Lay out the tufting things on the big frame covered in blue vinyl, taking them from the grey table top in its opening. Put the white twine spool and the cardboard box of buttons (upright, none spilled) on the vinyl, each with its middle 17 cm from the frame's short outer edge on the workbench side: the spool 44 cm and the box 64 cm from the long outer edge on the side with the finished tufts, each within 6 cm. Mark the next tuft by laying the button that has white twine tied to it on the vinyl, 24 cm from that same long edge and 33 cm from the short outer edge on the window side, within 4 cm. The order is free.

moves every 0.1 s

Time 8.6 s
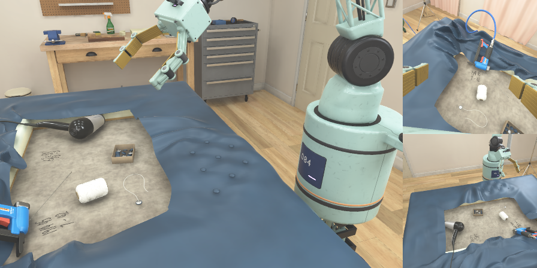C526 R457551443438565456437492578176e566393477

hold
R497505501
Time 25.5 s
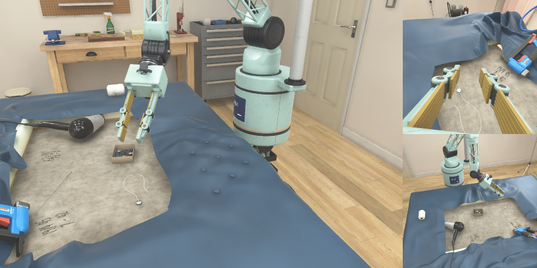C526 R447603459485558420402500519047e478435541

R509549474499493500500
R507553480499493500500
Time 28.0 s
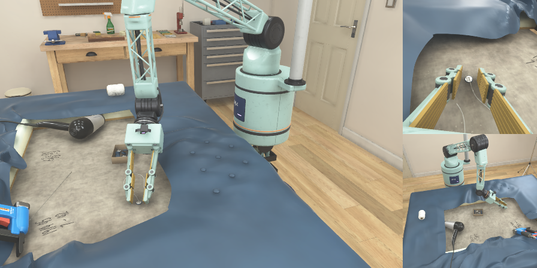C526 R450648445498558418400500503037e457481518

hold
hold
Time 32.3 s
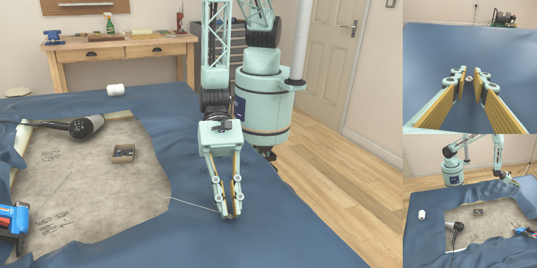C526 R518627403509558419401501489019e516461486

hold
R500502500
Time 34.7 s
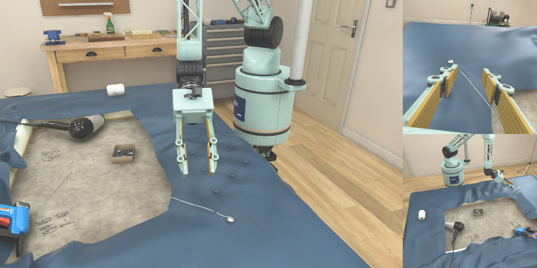C526 R496611431508559419401500489059e497445511

R464498543
R465499543501500500507
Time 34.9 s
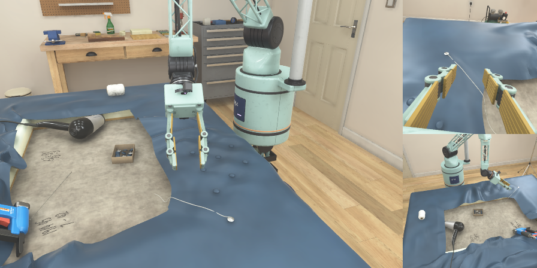C526 R490611438508559420401500490065e490443518

R464501542502499499500
R464501542502499499507
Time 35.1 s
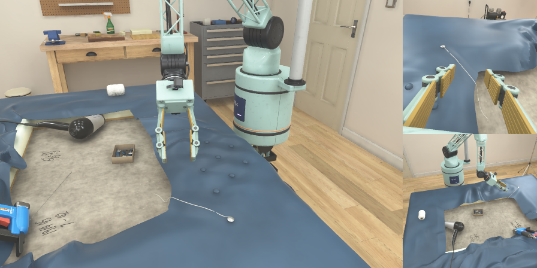C526 R481611449508560420401500490072e483443525

R464500543502500500500
R464501543502500500506
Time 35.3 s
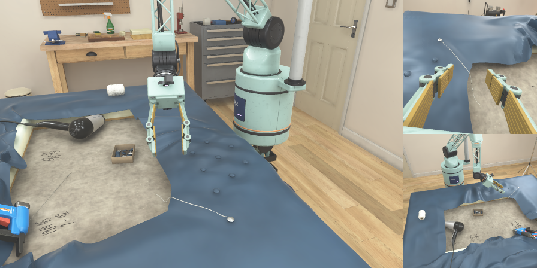C526 R475611456509560421401500490079e476442534

R465501542
R463501543502500500507
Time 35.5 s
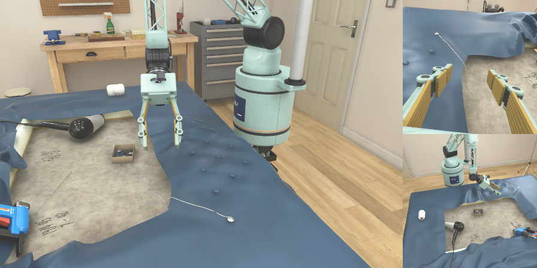C526 R466611468508561421401500489085e470442542

R464501543
R464501542502500500507
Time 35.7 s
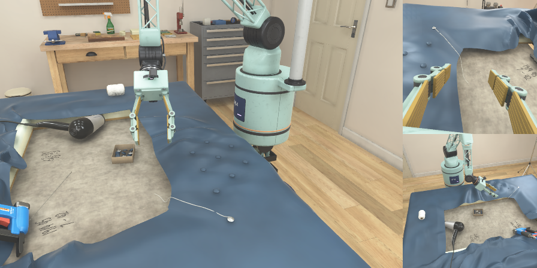C526 R459611477508562422401500490092e465442551

R464503542502500500500
R464504542502500500506
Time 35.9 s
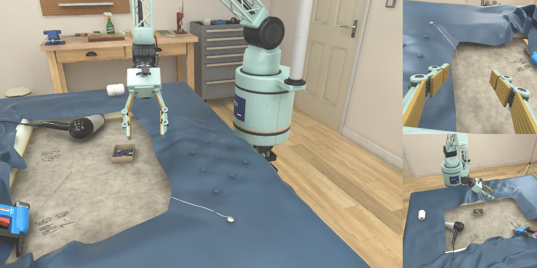C526 R453611484509562422401500489099e460442560

R464505542502500500500
R465508541502500501505
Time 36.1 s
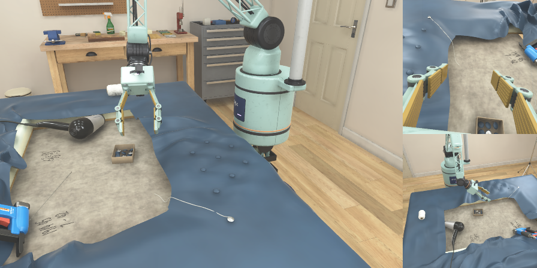C526 R443612496509563423401501489105e455443568

R466512541502501501500
R466516540502501500500
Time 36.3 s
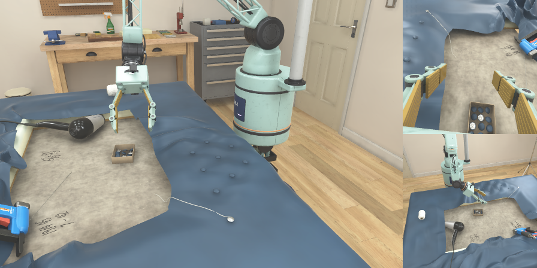C526 R436614505508563423401500489110e451445576

R467522538
R470528535502500501500
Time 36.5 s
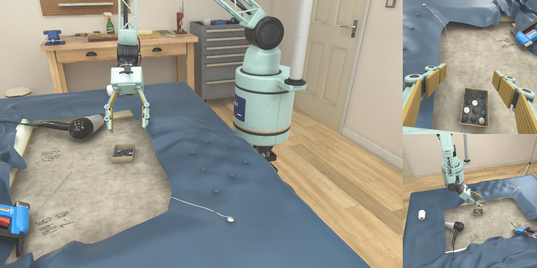C526 R430619514509564423401501489110e445449583

R477534527502501501500
R485536518
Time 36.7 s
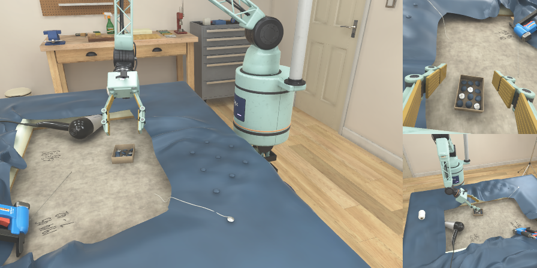C526 R424626520509564424401501489110e440456588

R491532509502501501500
R496523504
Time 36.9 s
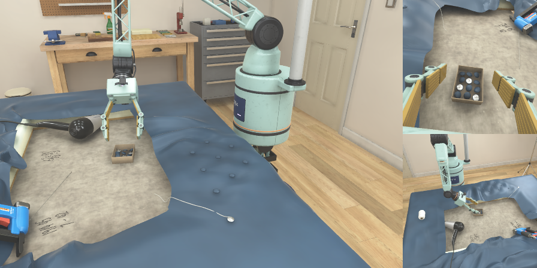C526 R423632522509564424401501489110e435462590

R500511501502501501500
hold
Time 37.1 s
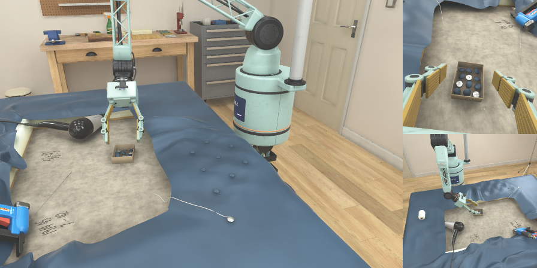C526 R422636523509565424401501489110e434465590

hold
hold
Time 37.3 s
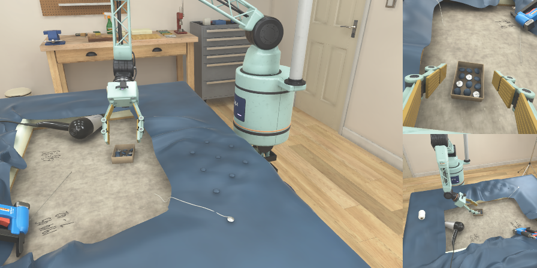C526 R422636523508565425401500490110e434464589

R500507496
R500513493
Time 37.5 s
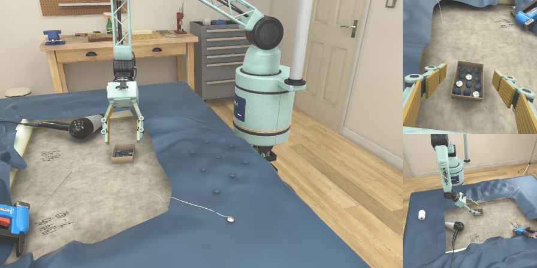C526 R422636523508566425401500490110e434465589

R500519492
R501519494
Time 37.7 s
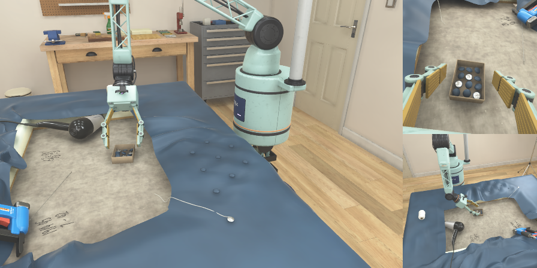C526 R422641520508566425401500489110e432468587

R500517496
R500513498
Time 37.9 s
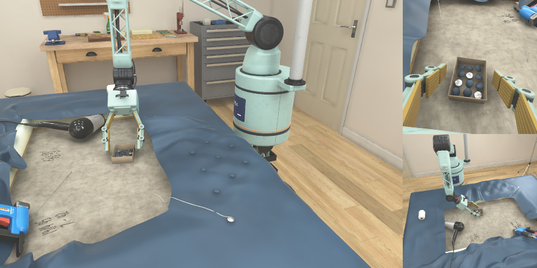C526 R422645519508566425401501490110e430472586

R500507499
hold
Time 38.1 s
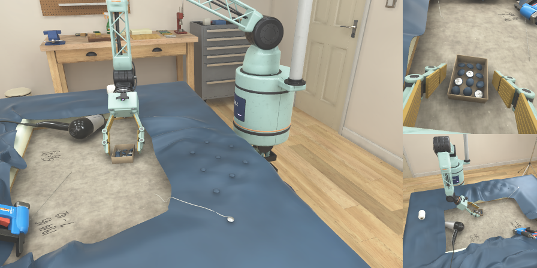C526 R422647519508565425401500490110e429474585

R500500500
R500500501500500500465
